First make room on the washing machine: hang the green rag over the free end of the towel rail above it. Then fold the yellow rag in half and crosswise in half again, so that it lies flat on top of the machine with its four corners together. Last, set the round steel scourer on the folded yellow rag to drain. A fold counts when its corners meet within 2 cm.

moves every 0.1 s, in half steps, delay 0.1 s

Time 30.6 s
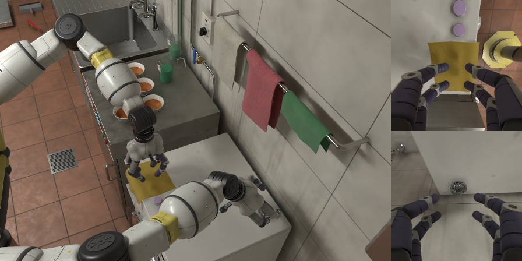C547 R585819443559577525461500592098t529438735i529562735m471561735r471439735e453726342 L460832491500600500409500458044t530535735i529466735m471466735r471535735e384706571

L478500488506500487500t500503500i500497500m500497500r500503500
L457502479513500474500t500506500i500494500m500494500r500506500
L446502473516500466500
L446502473516500468500e483424457
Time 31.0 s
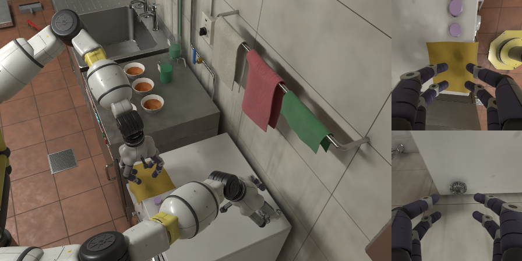C547 R585818443559577525461500592098t529438735i529562735m471561735r471438735e453726342 L453832488516598507411518458054t530540735i529461735m471461735r471539735e380697569

L447506475515500470500
L451506478515500472500i500499500
L457512480515500472500
L464520484515500472500
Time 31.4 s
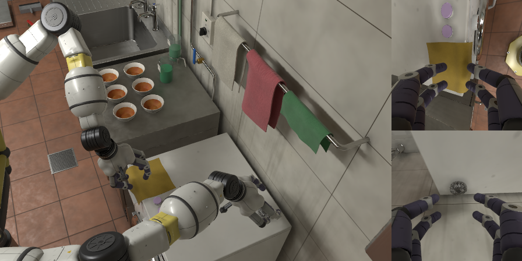C547 R585819443559577525461500592098t529438735i529562735m471561735r471438735e453727342 L445833484536592517417540461056t530541735i529459735m471460735r471541735e380686559

L472528485515502472500
L478532488515500472500
L483538493515500470500
L487540494516500468500e558544394
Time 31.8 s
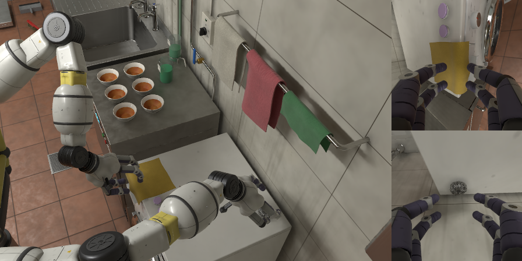C547 R585819443559577525461500592098t529438735i529562735m471561735r471439735e453726342 L440840482558577527431564467057t530541735i529459735m471460735r471541735e390687537

L491542494515500470500e558556388
L489544494515500470500e558574386
L490544496517500470500e558602406
L490542496515500470500e556622430
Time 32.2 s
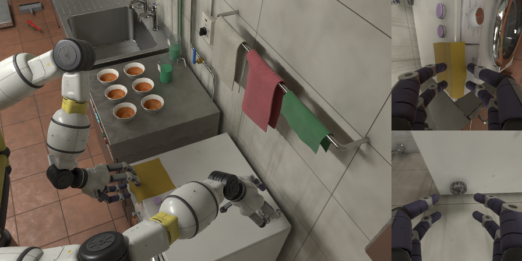C547 R585819443559577525461500592098t529438735i529562735m471561735r471438735e453726342 L439847481572561533445580474057t530541735i529459735m471460735r471541735e399697520

L494528497512498480500e538588458
L498510498505498493500
hold
hold
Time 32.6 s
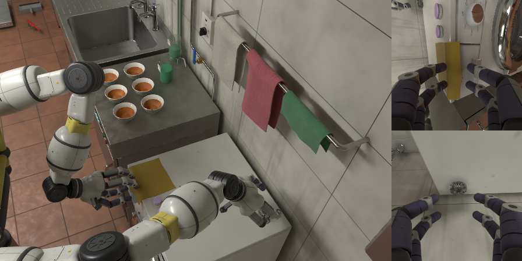C547 R585818443559577525461500592098t529438735i529562735m471561735r471438735e453726342 L438850480579550537455587479057t530541735i529459735m471460735r471541735e406714511

L502502502
hold
hold
L502502502
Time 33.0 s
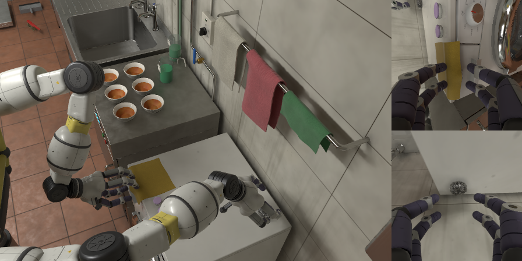C547 R585819443559577525461500592098t529438735i529562735m471561735r471439735e453726342 L438851481578550537455587479057t530541735i529459735m471460735r471541735e406714511

hold
hold
hold
L513500506
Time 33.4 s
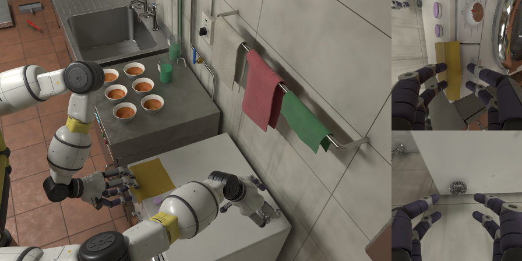C547 R585819443559577525461500592098t529438735i529562735m471561735r471439735e453726342 L438851481578550537455587479057t530541735i529459735m471460735r471541735e406714511

L528502513
L535502518
L530500515t500494500i500506500m500505500r500494500
L515494507
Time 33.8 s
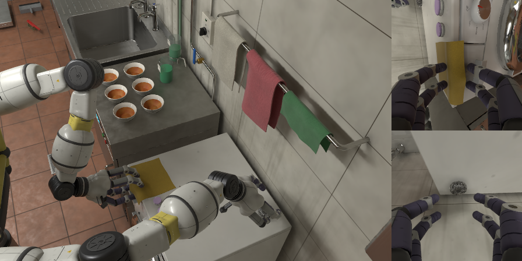C547 R585819443559577525461500592098t529438735i529562735m471561735r471439735e453726342 L444851484578550537455587479056t530541735i529459735m471460735r471541735e406713513

L506488501t500494500i500506500m500505500r500499500
L500486500t500500499i500506500m500505500
L494480497t500501499i500506500m500505500r500498499
L489478494i500506500m500505500
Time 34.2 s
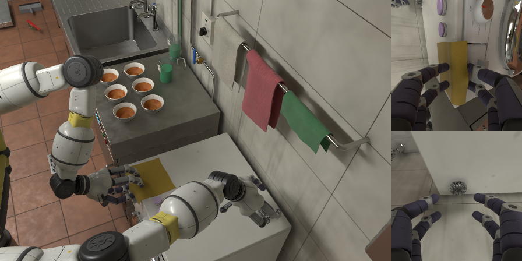C547 R585819443559577525461500592098t529438735i529562735m471561735r471439735e453726342 L444848483578551537454586478044t530538734i529468735m471467735r471540735e405710516

L487480494i500506500m500505500
L489486496i500506500m500505500
L490490496i500506500m500505500
L494496497i500506500m500505500
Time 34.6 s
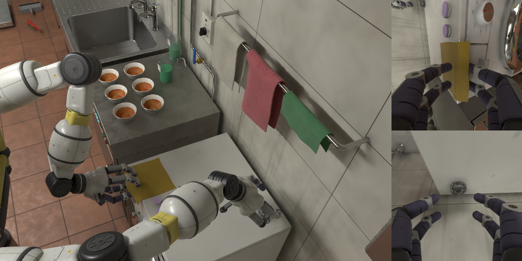C547 R585819443559577525461500592098t529438735i529562735m471561735r471439735e453726342 L441845482578550537454586478037t530538734i529476735m471473735r471540735e404708515

L496500497i500506500m500505500
L496504497i500506500m500505500
Li500506500m500505500
L496502497i500506500m500505500
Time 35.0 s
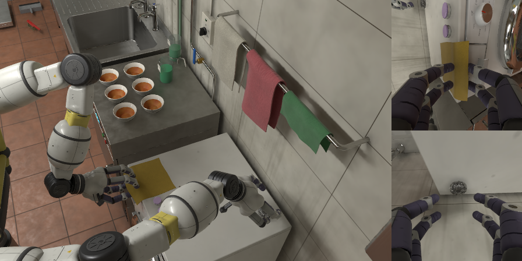C547 R585819443559577525461500592098t529438735i529562735m471561735r471438735e453726342 L441845482578550537455587479030t530538734i529483735m471479735r471540735e404708514

L494502499i500506500m500505500
L494504499i500506500m500505500
L496502497i500506500m500505500
L496502497i500506500m500506500
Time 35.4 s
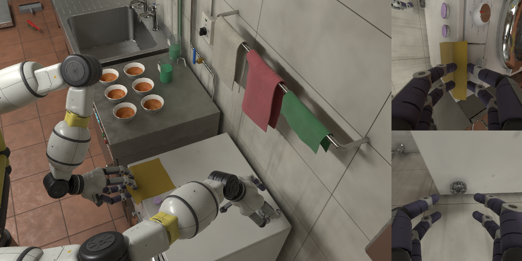C547 R585819443559577525461500592098t529438735i529562735m471561735r471438735e453726342 L440846482578550537455587479024t530538734i529489735m471485735r471540735e404709514

L496502497i500505500m500506500
Lm500506500
L500498500500500502500m500506500
L506492503496500510500t500495499i500508496m500507497r500492498
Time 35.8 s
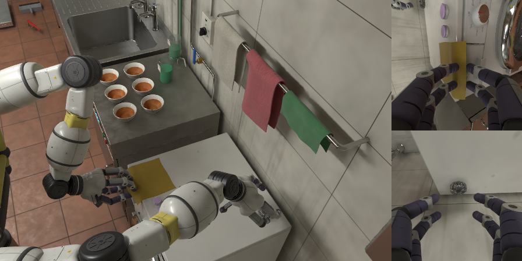C547 R585819443559577525461500592098t529438735i529562735m471561735r471439735e453726342 L439846481578550537454586479018t530538734i529495735m471492735r471540735e404709513

L509484506491500517500t500485496i500521489m500519490r500477494
L515476509487500526500t500476492i500532482m500530482r500465488
L521470510484500534500t500477492i500527483m500529483r500468488
L524466512482500535500
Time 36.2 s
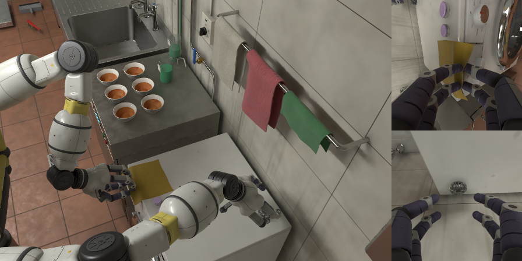C547 R585819443559577525461500592098t529438735i529562735m471561735r471439735e453726342 L441843482570563534443578474000t529529732i529505730m471503730r471526731e400702524

L524466512480500535500r500472489
L526468513480500535500t500479492
L528470513480500535500e444470592
L532472516480500535500m500527485
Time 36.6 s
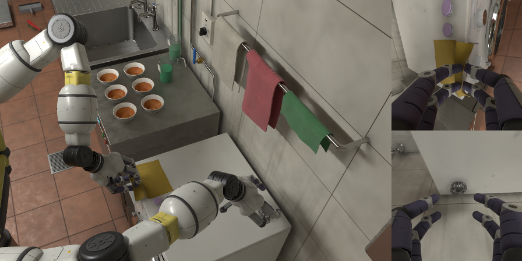C547 R585819443559577525461500592098t529438735i529562735m471561735r471439735e453726342 L446837485548585524424553464000t529528732i529504730m471503730r471526731e385688551

L534474516480500535500
L535476518482498533500
L537480519482498533500m500527484
L539482519482498533500
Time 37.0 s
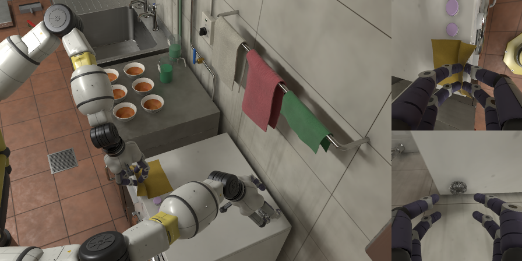C547 R585819443559577525461500592098t529438735i529562735m471561735r471439735e453726342 L452832488523596512413526458000t529528732i529504730m471503731r471526731e380692565

L541486521482498533500
L541492521482498532500
L539496521482498532500
L539500521482498533500
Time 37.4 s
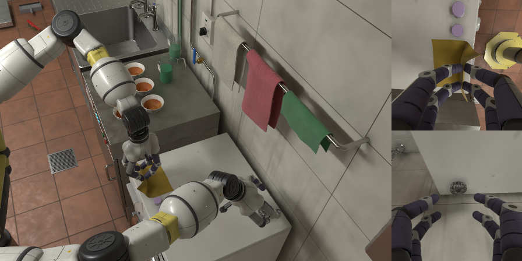C547 R585819443559577525461500592098t529438735i529562735m471561735r471438735e453726342 L459829491498600498411497455000t529528732i529504730m471503731r471526731e383706572

L541504521484498534500m500527483r500472489
L543510521484498532500
L543514521484496532500
L541518523486496532500e549572450
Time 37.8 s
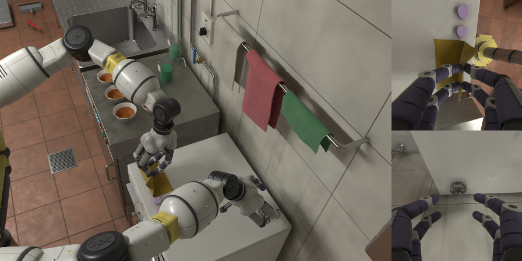C547 R585819443559577525461500592098t529438735i529562735m471561735r471439735e453726342 L466829495476596486415472456000t529528732i529504730m471503731r471525731e390718570

L541520521489498529500
L545530522499498508500
L547542522513498484500
L528530515516498480500
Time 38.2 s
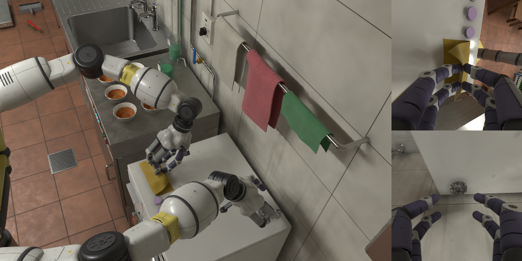C547 R585819443559577525461500592098t529438735i529562735m471561735r471438735e453726342 L475834499463590479420457457000t529528732i529504730m471503731r471525731e399733560

L511512504508500487500
hold
L500502502
hold
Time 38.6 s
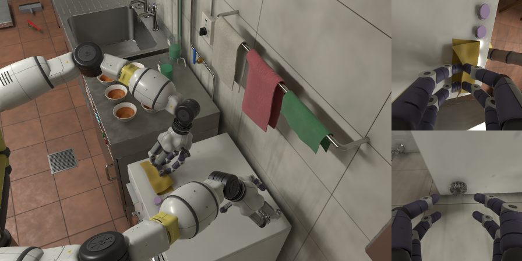C547 R585819443559577525461500592098t529438735i529562735m471561735r471439735e453726342 L478837501470594483417465455000t529528732i529504730m471503731r471525731e398731561

hold
hold
hold
hold
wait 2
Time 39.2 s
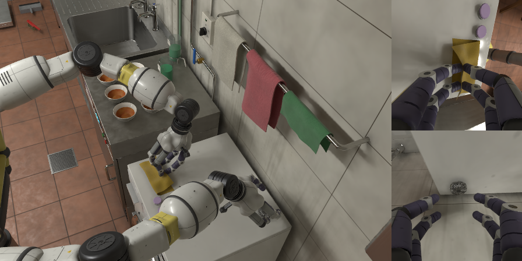C547 R585819443559577525461500592098t529438735i529562735m471561735r471439735e453726342 L478837501470594483417466455000t529528732i529504730m471503731r471525731e398731561

L502508498508500487500
L505514497517498472500e478448521
L505514497518500467500e472436524
L505512495516500466500e474444520
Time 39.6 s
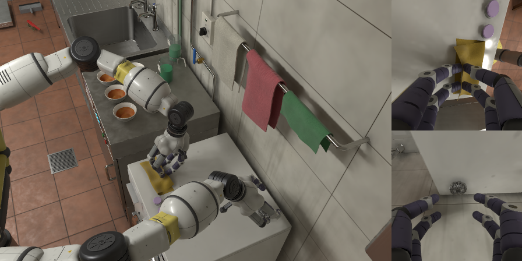C547 R585818443559577525461500592098t529438735i529562735m471561735r471439735e453726342 L479840501485599493414483452000t529528732i529504730m471503731r471525732e395723564

L505518497513500472500e482460513
L502518498509500481500i500525485
L502510500504500490500t500485495i500512492m500513491r500480493
Lt500495500i500485501m500486500r500495499
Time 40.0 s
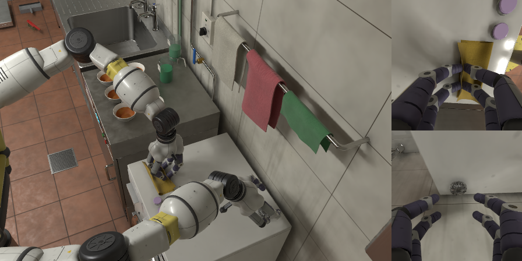C547 R585819443559577525461500592098t529438735i529562735m471561735r471439735e453726342 L481843501500600501412500452000t529528732i529504730m471503731r471525732e392716565

Lt500503502i500466504m500468503r500505502
Lt500506503i500465505m500467504r500509504
Lt500508502i500476503
Lt500506502i500492501m500491501r500507502
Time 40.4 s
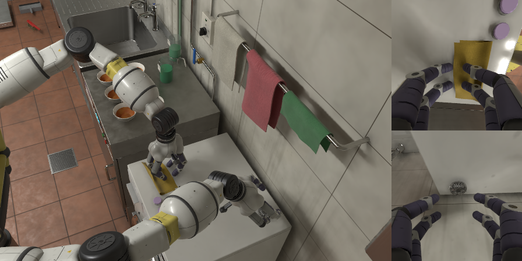C547 R585819443559577525461500592098t529438735i529562735m471561735r471439735e453726342 L481843501500600500413500452036t529531734i529469734m471469734r471529734e392717566

Lt500504501m500499500r500506501
hold
Lr500505502
hold
L502504500
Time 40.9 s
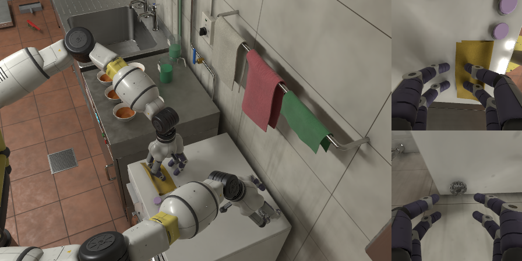C547 R585819443559577525461500592098t529438735i529562735m471561735r471439735e453726342 L481843501500600500413500452040t529533735i529468735m471468734r471532734e392717566

Lt500501500
hold
Lt500499500
hold
L502504500t500499500
Lt500499500r500502501
